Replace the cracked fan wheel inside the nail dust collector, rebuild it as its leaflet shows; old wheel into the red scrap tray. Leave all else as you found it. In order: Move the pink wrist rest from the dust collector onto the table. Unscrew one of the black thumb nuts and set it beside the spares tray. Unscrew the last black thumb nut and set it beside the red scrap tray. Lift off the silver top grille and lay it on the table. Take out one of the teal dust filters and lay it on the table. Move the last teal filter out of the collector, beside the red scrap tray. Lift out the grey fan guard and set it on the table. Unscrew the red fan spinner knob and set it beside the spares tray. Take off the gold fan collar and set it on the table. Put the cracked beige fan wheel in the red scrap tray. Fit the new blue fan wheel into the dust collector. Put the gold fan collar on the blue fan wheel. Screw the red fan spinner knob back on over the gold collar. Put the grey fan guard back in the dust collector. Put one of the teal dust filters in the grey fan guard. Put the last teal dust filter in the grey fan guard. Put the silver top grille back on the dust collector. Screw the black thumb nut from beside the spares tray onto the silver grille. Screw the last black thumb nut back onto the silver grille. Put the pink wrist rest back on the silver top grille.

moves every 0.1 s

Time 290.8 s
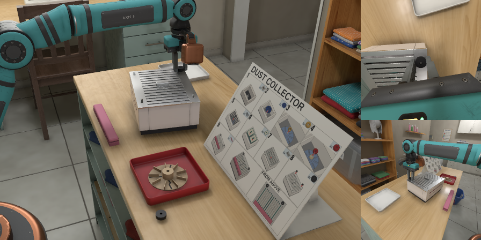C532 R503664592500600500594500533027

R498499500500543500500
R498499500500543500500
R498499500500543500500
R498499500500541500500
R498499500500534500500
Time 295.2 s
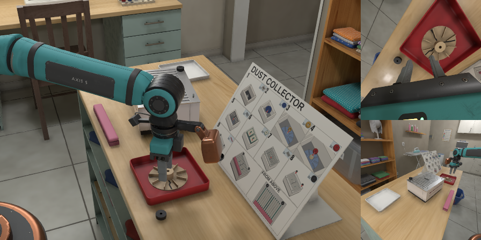C532 R494677457500600500519500598044

R493516437500490500500
R495511453500495500500
R496508468
R497504482
hold
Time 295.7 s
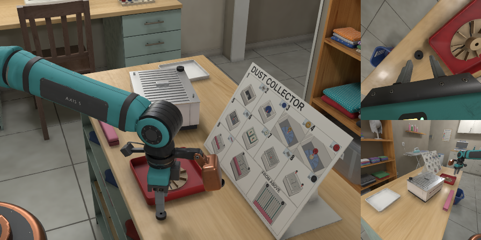C532 R493682438500600501510499600044

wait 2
R499498499
hold
R499499500
R498506500
R497513500
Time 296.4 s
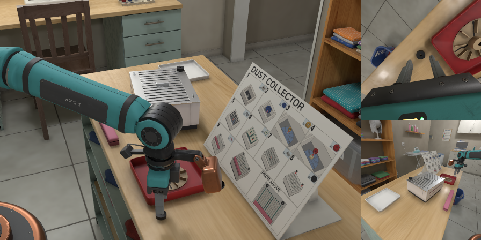C532 R493683437500600500510500600044

R497520500
R498523500
R499522500
R499518500
R499511500
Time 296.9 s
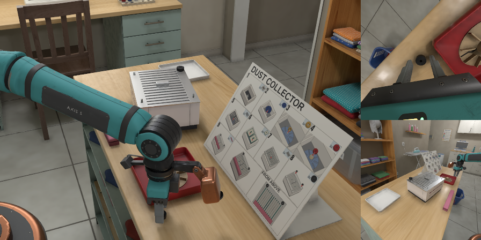C532 R492691437500600500510500600044

hold
hold
hold
R499499500499500500460
R499499500499500500460
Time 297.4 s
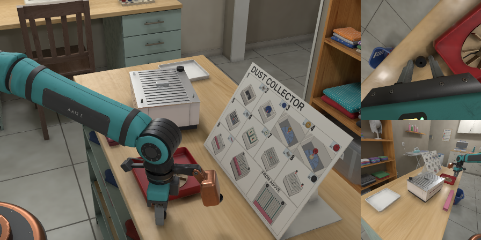C532 R492692437500600500510500600029

R499499500500500500471
hold
hold
hold
R498491500
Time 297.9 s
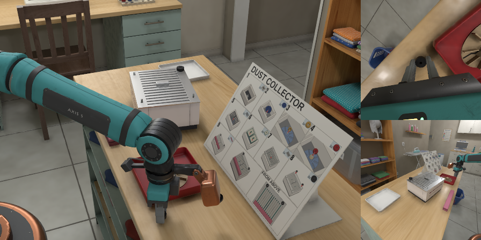C532 R492693437500600500510500600027

R499483501500499500500
R500470507500496499500
R502463516500491499500
R505463532500482499500
R508468547500472500500
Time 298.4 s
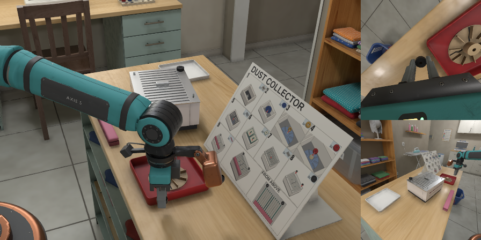C532 R493682443501600500499500600027

R511474556500462500500
R511479557500455500500
R510481556500451500500
R510482554500449500500
R510481554500448500500
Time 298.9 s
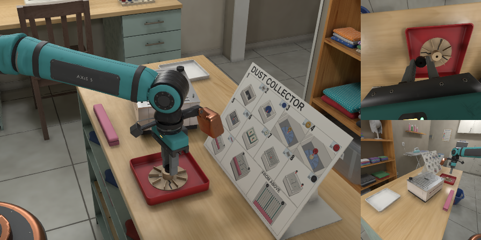C532 R498674464500600499442501581027

R510482554501448500500
R510482554501448500500
R510482554501449500500
R510482554500449500500
R510482554500449500500
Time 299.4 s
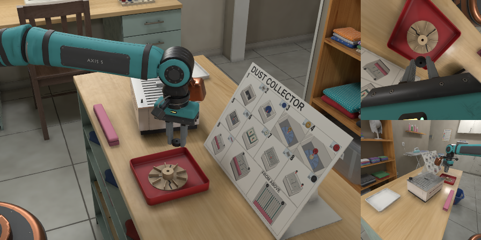C532 R502668485501600500403501525027

R510482554500448500500
R510482554500448501500
R510482554500448501500
R510482554500449500500
R510482554500449500500
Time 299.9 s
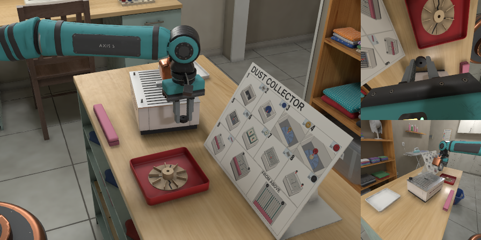C532 R506662506500600499409500458027

R510481554501449500500
R510482554500449500500
R511482556500449501500
R511483561500453500500
R512486564500458500500
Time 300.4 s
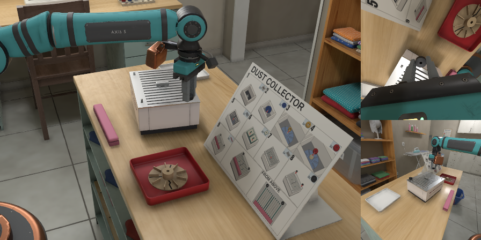C532 R511655527500600500455500411027

R511495559500469500500
R509504549500479500500
R505510532
R502513517
hold
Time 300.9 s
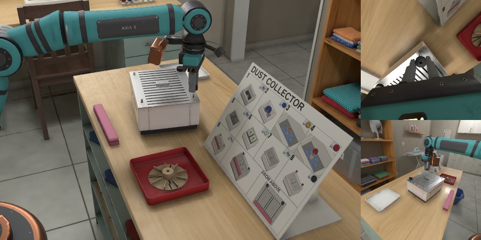C532 R514658543500600499477499403027

hold
R499501500
hold
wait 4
R498499500
R497500500
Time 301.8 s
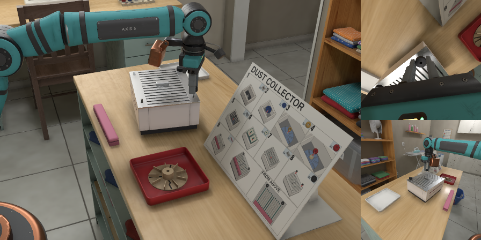C532 R514659543500600500477500403027

R497502500
R498504500
R498505500
R499505500
R498504500
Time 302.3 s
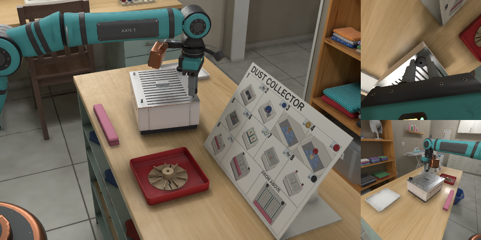C532 R514661543500600500477500403027

R498503500
hold
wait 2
R498498500
R498495500
R498493500
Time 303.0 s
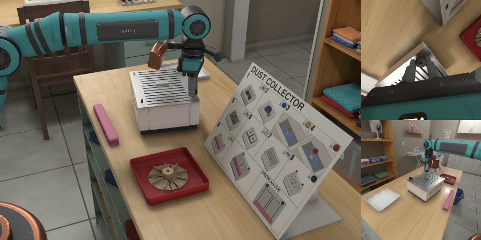C532 R514661543500600500477500403027

R498491500
hold
hold
R499497500
hold
hold
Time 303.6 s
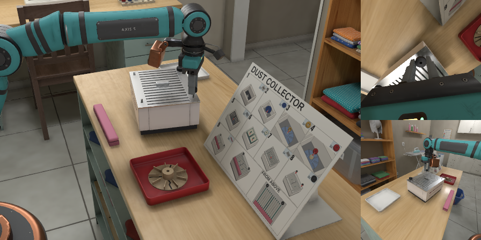C532 R513659543500600500477500403027

hold
R499500499
R499503499
R499505499
R498505500
R498504500
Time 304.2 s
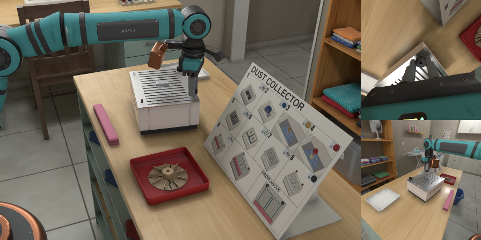C532 R514661543500600500477500403027

hold
hold
R498501500
hold
hold
R498502500
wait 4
R499502500
hold
R498502499
R498502498
R497502498
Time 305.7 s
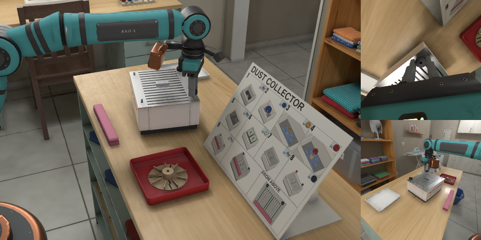C532 R514661543501600500477500403027

R498502500
R498502501
hold
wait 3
R497502500
R496502500
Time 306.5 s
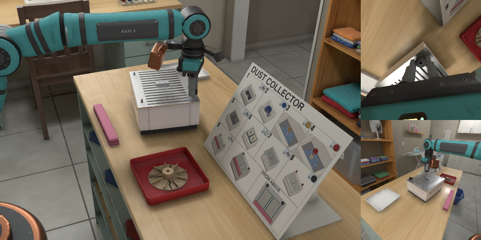C532 R514661543501600500477500403027

R496502501
R497502502
R498502501
hold
hold
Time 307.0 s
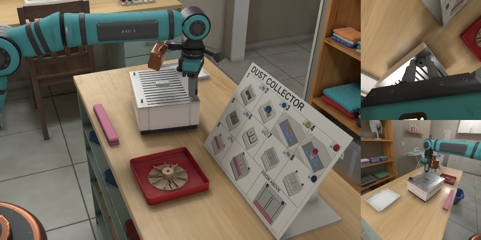C532 R514662543501600499477500403027

R497500501
R498499500
R498500500
R498501500
R499502500
R499502500500500500500
R499502500
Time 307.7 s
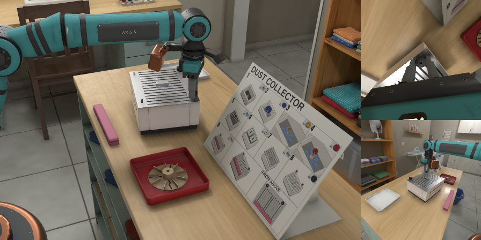C532 R514663543500600500477500403027

R498501500
R498501500499500499500
hold
R499502499499500500500
R499503499
hold
R499503499500500501500
hold
